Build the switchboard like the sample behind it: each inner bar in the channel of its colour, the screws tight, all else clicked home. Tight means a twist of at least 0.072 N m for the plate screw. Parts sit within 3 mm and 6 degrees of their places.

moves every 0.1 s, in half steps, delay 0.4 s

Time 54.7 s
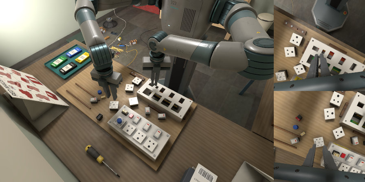C552 R464657362500600500593500462026e439574442 L520660382499600501600501503007e586575336

R595520624 L583506380500428500500e618510501
R595522624 L575510392499436498500e596514504
R592526624 L562512409499446498500e578518504
R583528611 L542520439499464498500e542518503
R570530596 L524526466499478498500
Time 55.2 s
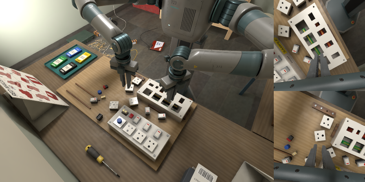C552 R482662385499600499593500462019e433572450 L538660355500600501584500554007e615575332

R552532569 L509520486
R534530548 L502510496
R517520525 L500502500498500501500
R508510512502500499500
hold
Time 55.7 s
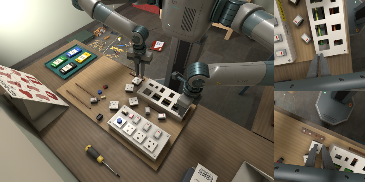C552 R500668408499600499592500462019e432572451 L549665340500600501563499578007e631578332

hold
hold
hold
hold
R498498504 L498496504
L498496507
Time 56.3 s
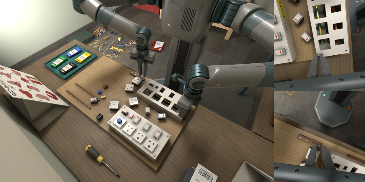C552 R503671412500600500592500462019e433575450 L549666339500600500563500578007e632579332

hold
hold
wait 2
L500500503
hold
L501502502
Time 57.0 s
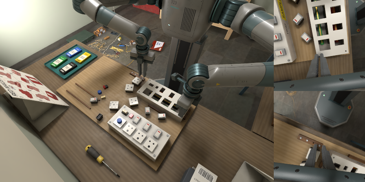C552 R503671413500600500592500462019e432575450 L549665340500600500563500578007e632579332

L501502502
L501504502
L500504503
L500506503
L500506503
L500506503
L500506503
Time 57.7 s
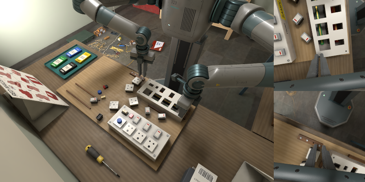C552 R503671413500600500592500462019e432575450 L549666340500600500563500578007e632580332

L500504503
hold
hold
hold
R498514501 L500500503500548500500
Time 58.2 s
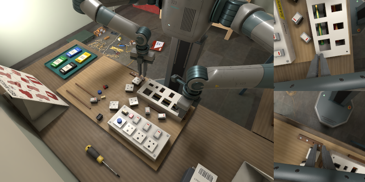C552 R503671413500600500592500462019e432575450 L549668340500600500563500578007e631580332

R498526501 L500500503500594500500e492498499
R500532503 L500500503500628500500
R501526502 L500500503500640500500
R500518503e503510495 L500500503500644500500
R500512503 L500500503500644500500
L500500503500644500500e492502499
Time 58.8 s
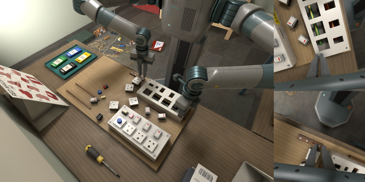C552 R503673412500600500592500462019e432577449 L549668340500600500578500562007e631581332

R501504502 L500500503500644500500
L498500504500644500500
L500500503500644500500e499500498
R500498503500500500481 L500500503500644500500
L498500504500644500500
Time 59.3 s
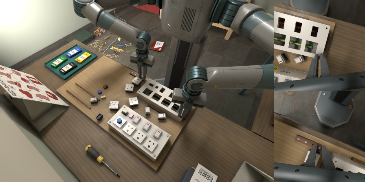C552 R503677412500600500592500462019e433579449 L549668340500600500593500464007e631581332

L498500504500644500500e494502500
L500500503500644500500
R500494503 L500500503500644500500
R500482503 L500500503500644500500e502502499
R498468501 L500500503500644500500
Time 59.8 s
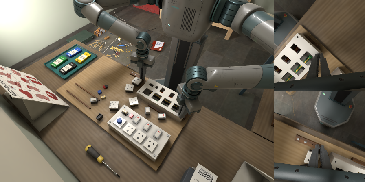C552 R503678412500600500592500462007e433579448 L549668340500600500514500401007e631581332

R500456500 L500500503500642500500
R499450496500496500500 L500500503500642500500e494500500
R495442470500480500500 L500500503500642500500
R490436440500458500500 L500500503500644500500
R485448404500432500500 L500500503500642500500e494502500
